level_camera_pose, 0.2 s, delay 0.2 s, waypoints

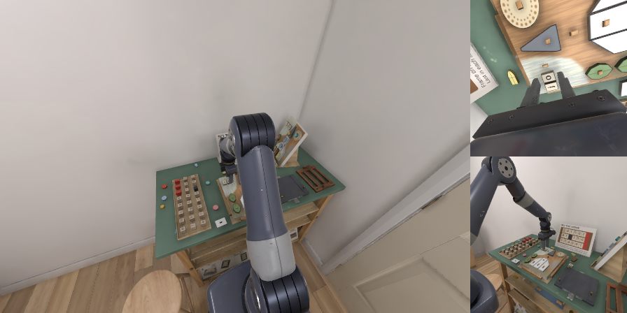R -31 640 565, 0 100 0, 36 0 -93, 37. Base. Camera 702, 0 65 76, 100 0 0
R492660391500600500536500407037 B500500500

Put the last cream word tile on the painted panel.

R502658394500600500559500420037
